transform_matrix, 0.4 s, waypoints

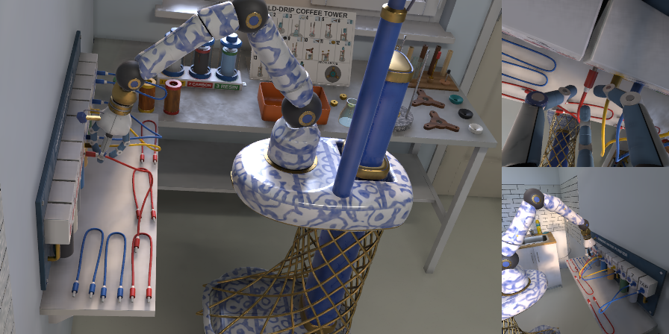R 591 78 190, 25 -2 -97, -16 -99 -2, 32, tips 0 -24 147, 20 11 147, -22 12 147. Base. Camera 508 1519 1253, -17 -79 -59, -98 11 14
matrix: 0.954 -0.162 0.254 0.591 -0.162 -0.987 -0.020 0.078 0.254 -0.022 -0.967 0.190; gripper: 0.032; thumb: 0.000 -0.024 0.147; index: 0.020 0.011 0.147; middle: -0.022 0.012 0.147
base: 0.000 0.000 0.000

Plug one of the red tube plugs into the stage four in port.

matrix: 0.856 0.089 0.509 0.594 0.110 -0.994 -0.010 0.078 0.505 0.065 -0.860 0.189; gripper: 0.033; thumb: 0.000 -0.023 0.147
